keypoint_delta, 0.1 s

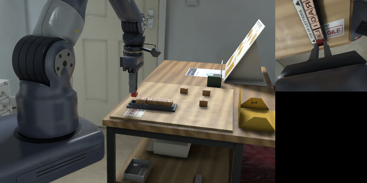R -10 330 1131, 0 100 0, -23 0 -97, 19. Base. Camera 405, 0 29 96, 100 -2 0

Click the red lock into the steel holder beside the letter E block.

R498504500496499481504499518 B500500500
